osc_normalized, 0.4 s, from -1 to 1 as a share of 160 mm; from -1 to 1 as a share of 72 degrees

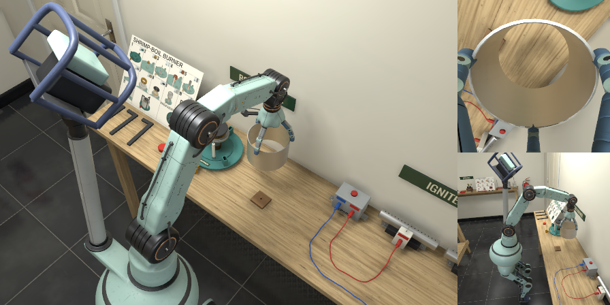R 516 -29 225, 2 0 -100, 100 8 2, 142, tips 0 -82 145, 72 41 145, -71 40 146. Base. Camera -353 -553 1330, 50 41 -76, 63 -77 0

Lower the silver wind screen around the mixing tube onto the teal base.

[-0.063, 0.519, 0.233, 0.001, -0.003, 0.035, -0.88, 0.000, 0.000, 0.000, 0.000, 0.000, 0.000, 0.000, 0.000, 0.000, 0.000, 0.000, 0.000]
